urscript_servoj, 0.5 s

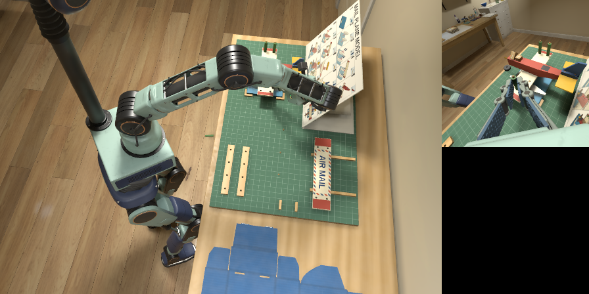R joints 26 50 8 78 40 87 42, 541 13 1010, -15 82 -55, 98 20 4, 11. Torso joints 378. Base. Camera -35 -756 2176, 21 45 -87, 90 -44 -1
servoj([0.4590, 0.8806, 0.1371, 1.3687, 0.7064, 1.5230, 0.7332])
rq_move(235)
set_torso([0.378])
set_base([0.000, 0.000, 0.0000])

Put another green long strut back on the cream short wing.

servoj([0.4546, 0.9347, 0.1279, 1.3226, 0.7023, 1.5336, 0.7538])
rq_move(242)
